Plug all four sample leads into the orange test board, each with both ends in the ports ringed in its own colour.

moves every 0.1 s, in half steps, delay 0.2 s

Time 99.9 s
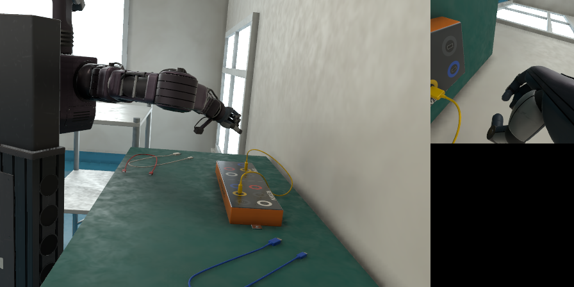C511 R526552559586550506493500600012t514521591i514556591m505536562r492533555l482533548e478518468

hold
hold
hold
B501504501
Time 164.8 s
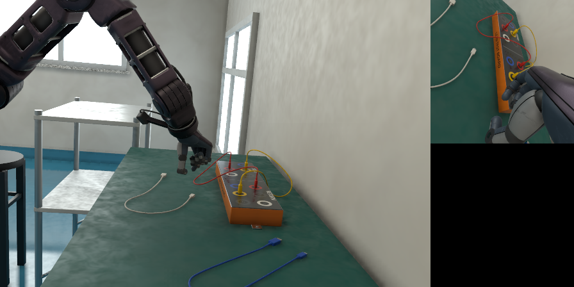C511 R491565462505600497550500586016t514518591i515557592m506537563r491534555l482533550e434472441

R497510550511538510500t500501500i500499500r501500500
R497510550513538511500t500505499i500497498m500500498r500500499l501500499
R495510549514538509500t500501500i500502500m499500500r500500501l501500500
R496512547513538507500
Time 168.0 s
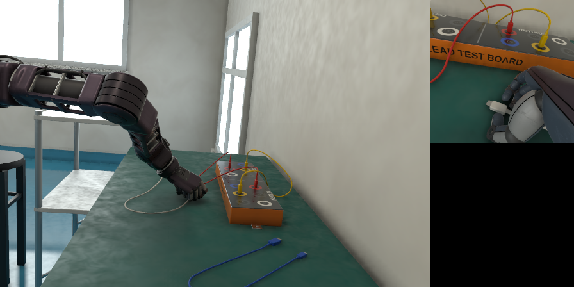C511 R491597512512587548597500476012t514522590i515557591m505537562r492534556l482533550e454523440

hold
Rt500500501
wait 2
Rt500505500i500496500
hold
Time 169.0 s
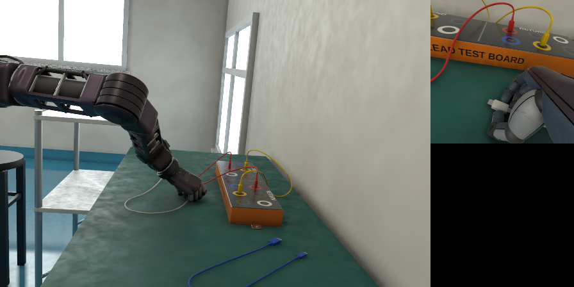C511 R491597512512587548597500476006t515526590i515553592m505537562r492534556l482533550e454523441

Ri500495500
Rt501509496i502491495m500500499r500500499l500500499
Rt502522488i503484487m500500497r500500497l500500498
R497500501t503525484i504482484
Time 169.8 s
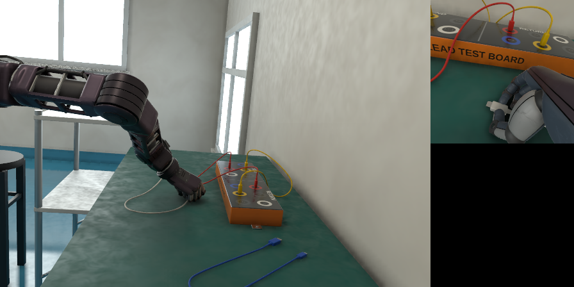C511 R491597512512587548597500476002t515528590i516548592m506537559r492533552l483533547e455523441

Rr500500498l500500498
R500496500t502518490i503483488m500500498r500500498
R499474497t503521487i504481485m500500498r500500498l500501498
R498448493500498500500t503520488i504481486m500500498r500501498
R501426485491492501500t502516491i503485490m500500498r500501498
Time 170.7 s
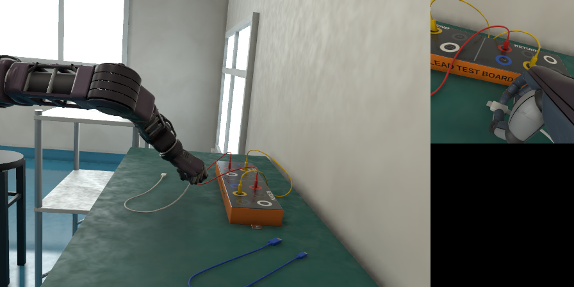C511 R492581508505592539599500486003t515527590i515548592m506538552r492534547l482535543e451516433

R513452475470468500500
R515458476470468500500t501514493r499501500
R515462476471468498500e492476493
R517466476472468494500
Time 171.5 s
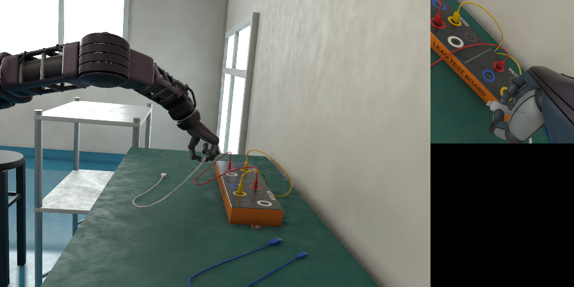C511 R499565496500600501596500529003t515527590i515548592m506538552r491536547l482535543e448504429

R520480480474468489500
R521484478475468487500
R521486478476468485500
R523488478476468483500
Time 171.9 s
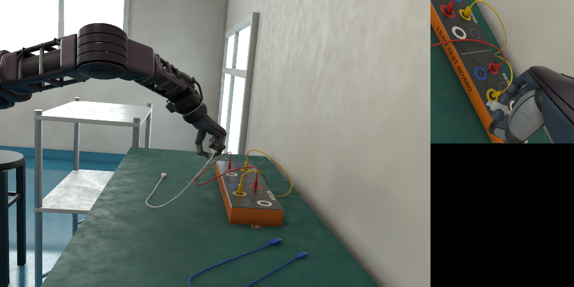C511 R503561491509598484587500549003t515527590i515548592m506538552r491536547l482535543e447500429

R522490480476468483500
R522492480479468482500
R522494480480468480500
R524498481482468479500
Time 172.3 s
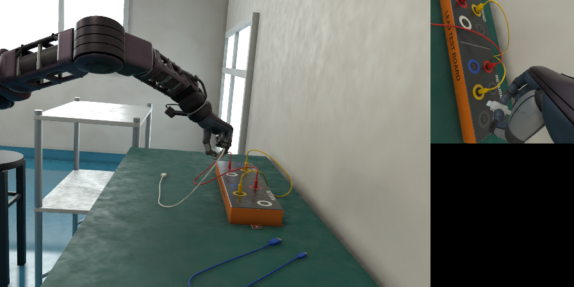C511 R509559487525593473574500567003t515527590i515548592m506538552r491536547l482535543e445498429

R523500483482468479500
R525502483482468479500
R525504483485468478500
R527506484487468476500
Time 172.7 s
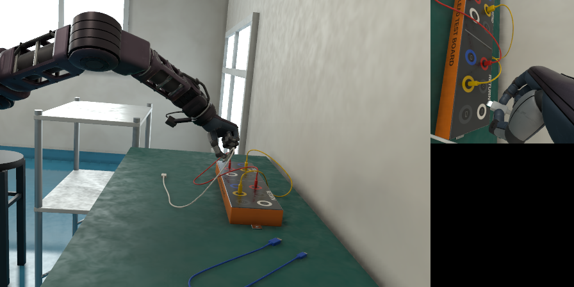C511 R515559483545584469557500582003t515527590i515548592m506538552r491536547l482535543e444497427

R526508486488468474500
R527510489490468475500
R527514489490466475500
R529516489492466476500
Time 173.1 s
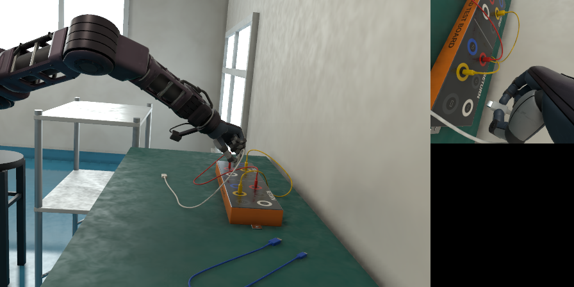C511 R520560480562574474540499592003t515527590i515548592m506538552r491536547l482535543e444499425

R529520491492466474500
R532524494494468475500
R533528497496466475500
R540536501498464480500
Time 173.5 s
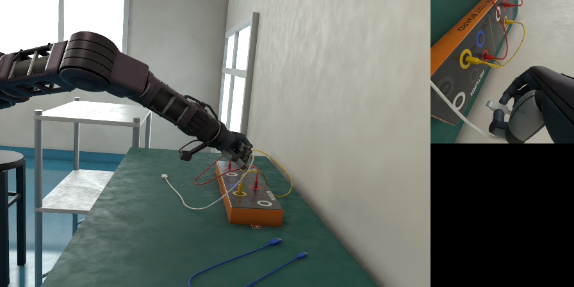C511 R528564478580559488515500599003t515527590i515548592m506538552r491536547l482535543e444509421

R542542507501466485500t501515492i503486491
R542548513501478492500
R536546517
R522528514
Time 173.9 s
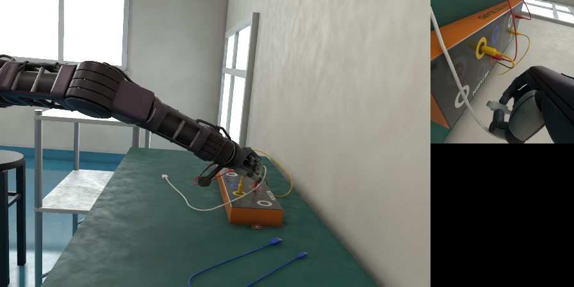C511 R536571479586550505494499600003t515527590i515548592m506538552r491536547l482535543e447518423

R508510507
hold
hold
hold
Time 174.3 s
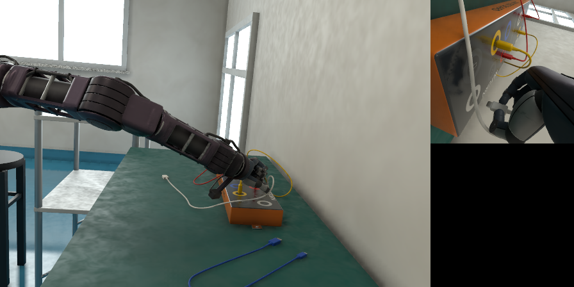C511 R540576481586550507493499600003t515528590i516548592m506538552r491536547l482535543e450525429

R497506501504500501500
R496514501506498500500
R496516499509498499500
R496514501509500499500
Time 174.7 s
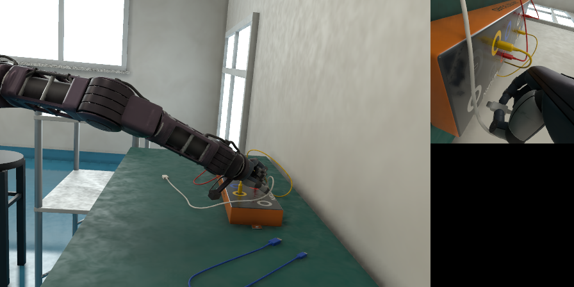C511 R540577481586550508492497600003t514528590i516548592m506538552r491536547l482535543e450526429

R496510501506500500500
R497508501
R497508501
R497506503
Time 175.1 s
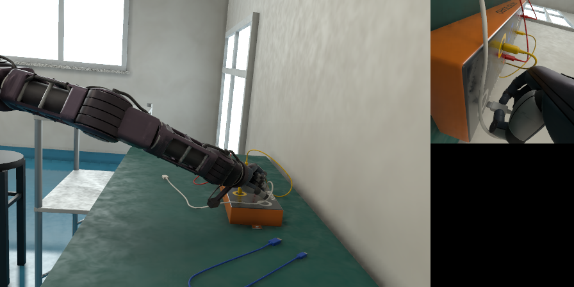C511 R540580480586549511492493599003t514528590i516548592m506538552r491536547l482535543e449530428

R497506503
R497506501
R497506501t502516491i503484489
Rt504519489i504481487
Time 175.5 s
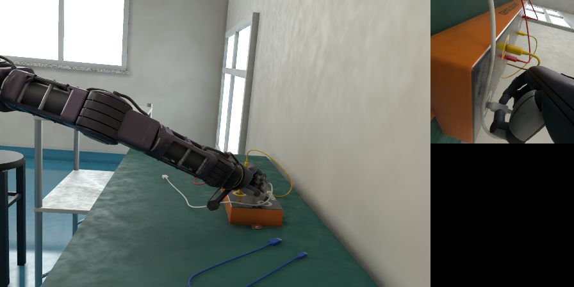C511 R540581481586549511492492599003t513528590i515548592m506538552r491536547l482535543e450532429

Rt505522487i505479484
Rt505524484i505477481
Rt506526482i506475478
Rt507528479i507473475
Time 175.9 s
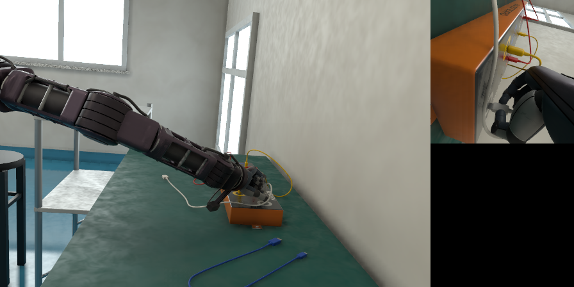C511 R540582481586549511492492599002t513528590i515548593m506538552r491536547l482535543e450532429

hold
Rt507528478
R499500502
R499498502
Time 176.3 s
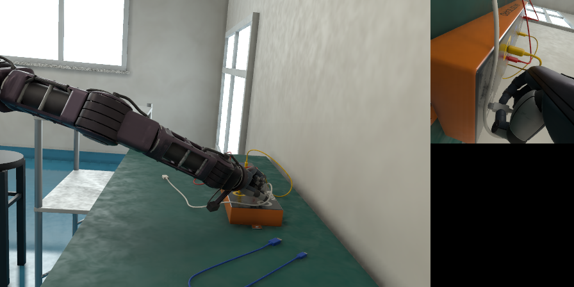C511 R540582481586549511492492599002t512529590i515549593m506538552r491536547l482535543e450532429

R499498504
R499500504
hold
hold
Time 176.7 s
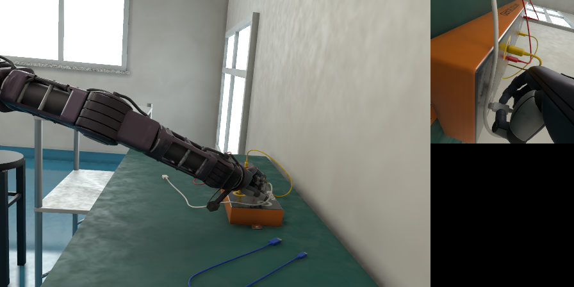C511 R540582481586550511492493599002t512529590i515549593m506538552r491536547l482535543e450532429

R499502504
R499504504
R499508504
R499510504
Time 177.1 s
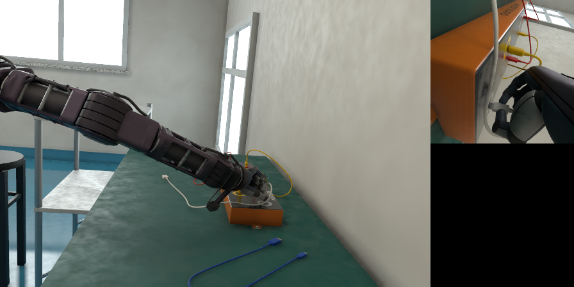C511 R539582481586549511492493599001t512529590i515549593m506538552r491536547l482535543e450532429

R501514504
R501516504
hold
hold
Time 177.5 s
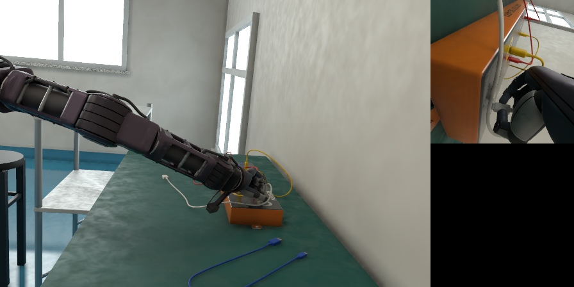C511 R540583481586549511492493599001t510530590i515550593m506538552r491536547l482535543e450533429

R499504504
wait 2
R499504502
hold
R498504499
R499504497
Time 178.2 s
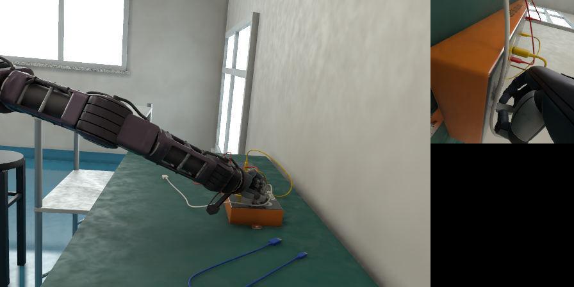C511 R540584481586549511492493599001t510530590i515550593m506538552r491536547l482535543e450533430

hold
R499506497
hold
Ri507471473
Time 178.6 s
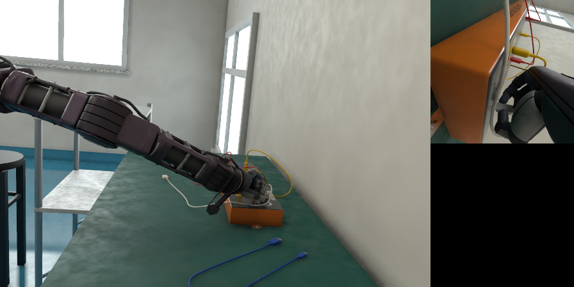C511 R540584481586549511492492599001t510531590i515550593m506538552r491536547l482535543e450533430

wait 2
R498502499t509524482i507472476m500500501l500500501
R498500499t507514492i504483488m500499504r500500502l501499503
Rt505499500i500498496m500497507r501498507l501498506
R499498497t505493502i500505499m500499506r500499505l500499504
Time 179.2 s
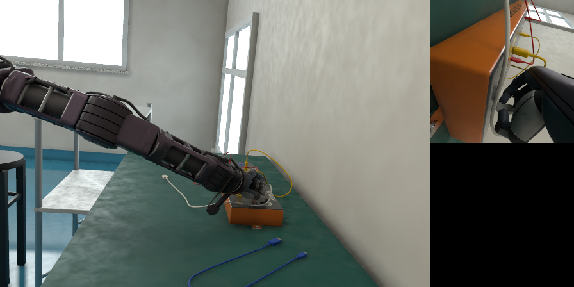C511 R540584481586549511492492599001t510531590i515550593m506538553r491536547l482535543e450533429

R500486500496500501500t504493501i499506498m500500505
R501470503491500501500t502494500i499505500m500501504r500500502l500500501
R500462506487500500500t501498499i500502500l500500501
R500466506490502499500t500500499i500500501l500500501
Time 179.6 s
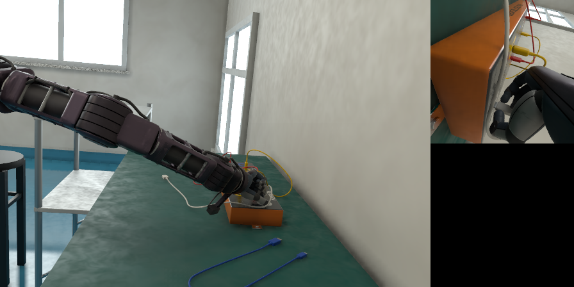C511 R540583480586550510492493599007t514525591i515554591m506536560r491534553l482533548e450532429

R500480506t499501500i500499500r500500501l500500501
R499492504498500499500i500499500
hold
hold
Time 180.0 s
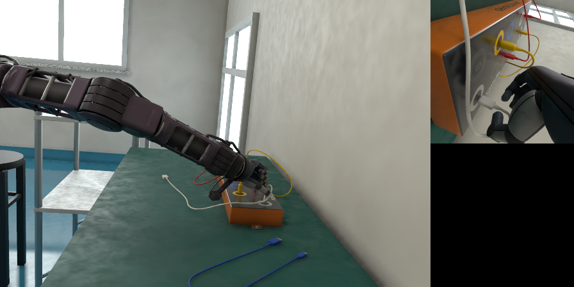C511 R540577481586550506493500600010t515524590i514556592m506537562r492534555l482533549e451525430

Rl501500501
hold
hold
R497498503
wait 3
R496500499t500504500i500495500
R496502499
R496504499i500495500
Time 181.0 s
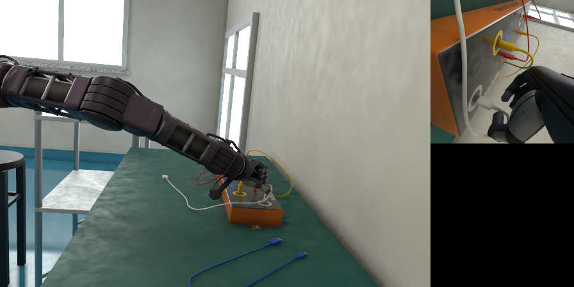C511 R540577481586550507492500600009t514524590i515555592m506537562r492534555l482533550e451525430

Rt500502500i500495500
R497502501
R499502502t500497500i500499500
R499504504t501503498i501495497m500500499l500500499
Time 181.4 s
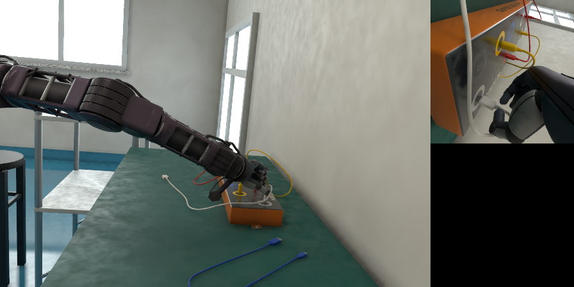C511 R540577480586550507492500600002t514528591i515549592m506537562r492534555l482533550e450525429

R499506504t500503500i500499500m499500500l500499500
R499510504t500504500
R499514502t501504498i501496498
R499518502t503510495i502489493m500500498r500500498l500500498
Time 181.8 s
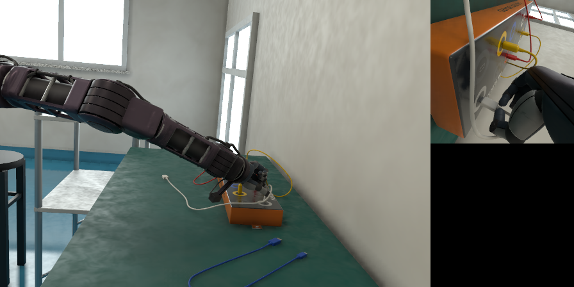C511 R540578481586550507492500600000t514529590i516546591m505536562r492534555l482533550e451526430

R499520502t505513493i503486491l501500498
Rt506513494i502487492m501500497r500500498l501500498
Rt507512495m500500497r500500498l501500498
Rt508511495i502488493r500500498
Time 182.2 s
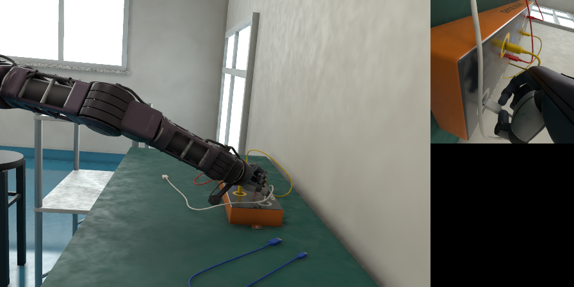C511 R540580481586550507492499600000t508530589i517547592m505537561r492534554l482533549e451528431

R501508498t508510496m500500497r500500498l500500498
Ri502489494r500500498l500500498
R501504498t508508497i502491495
R500498500t507501500i500500498m500500502r500500501l500500501
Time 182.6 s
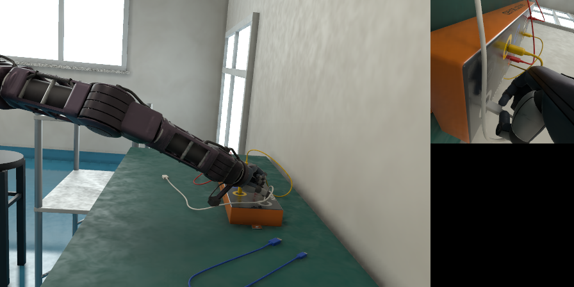C511 R540581481586550507492500600000t508530589i516546592m505537556r492534551l483533546e451528431

R500496500t506493501i498509499m500500505r500499503l500500503
R498496499t505490503i496512500m500500505r500500505
R484488498t504488503i497512501m500500504
R461470497t504490502r500500502l500500502
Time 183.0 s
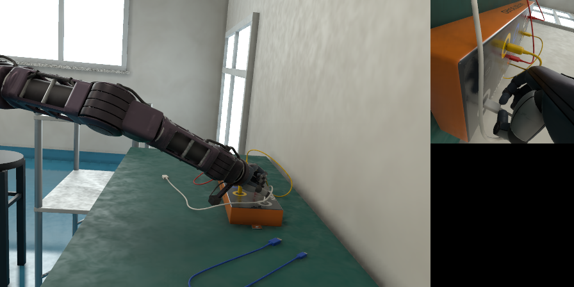C511 R540580481586550507492500600003t511528589i516551591m505536559r492533552l482532547e451527431

R444442497t502496500i500502500r500500501
R436418496t500501499
R443402499
R453394500
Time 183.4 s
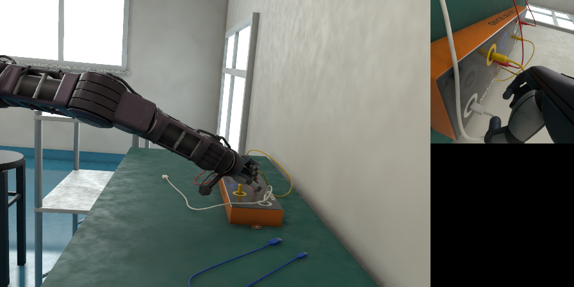C511 R531570480586550506493500600018t515518591i514560592m505536562r492533556l482532550e446519421

R465398502
R474408501
R482432502
R491466501
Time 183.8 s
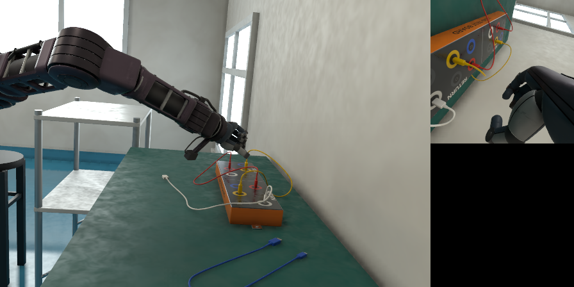C511 R524550480586550506492500600016t514519591i514559592m505536562r492534556l482532550e440501417

hold
R499500502
hold
B501499499
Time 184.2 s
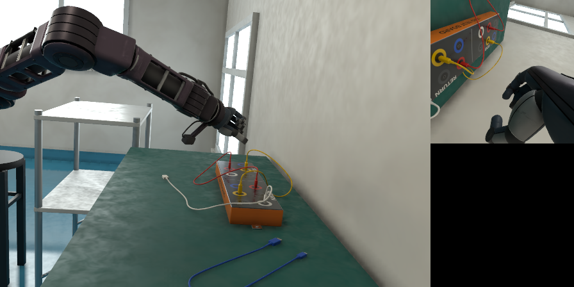C511 R523546480586550507492500600016t514519591i514559592m505536562r492534556l482532550e438497418

B507493493
B517482482
B527471471
B532465465
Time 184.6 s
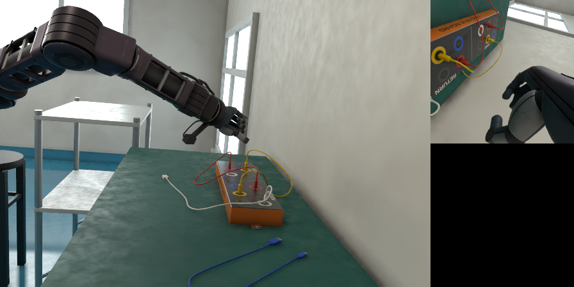C511 R526545478587550505495500600016t514519591i514559592m505536562r492534556l482532550e441497419

B533465465
B527471472
B516482482
hold
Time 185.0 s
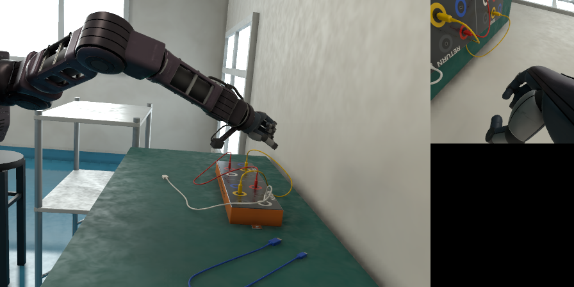C511 R545547475586550496504500600016t514519591i514559592m505536562r492534556l482532550e452497422

hold
hold
hold
hold
